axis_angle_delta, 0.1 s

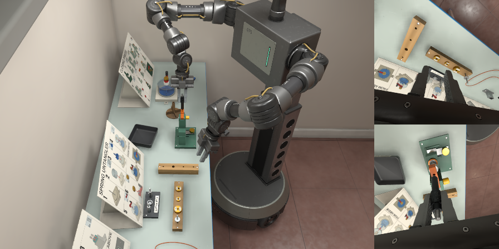R 432 -153 267, 16 25 -95, -85 53 0, 18. L 527 168 214, 34 -7 -94, 20 98 0, 30. Base. Camera 1102 979 1404, -37 -60 -71, -85 52 1

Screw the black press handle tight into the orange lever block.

right position: 0.3 0.4 -0.3; rotation: -0.86 0.51 -0.01 2.0; gripper: 0.0
left position: 0.0 0.0 -0.1
